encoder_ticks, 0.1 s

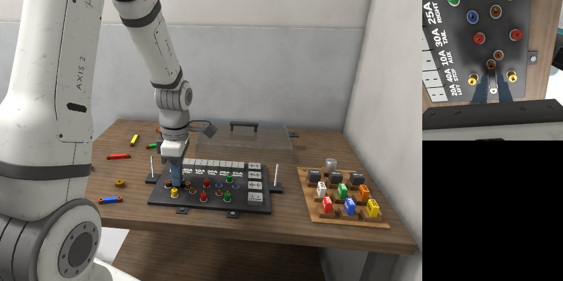R joints -9 19 130 0 32 78, 446 61 37, 0 0 -100, -93 -36 0, 17. Torso joints 469. Base. Camera -94 -317 458, 80 42 -43, 47 -88 1
1946,2259,3523,2051,2409,2930,17,469,0,0,2048

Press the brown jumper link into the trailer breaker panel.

1942,2240,3507,2050,2444,2940,17,469,0,0,2048
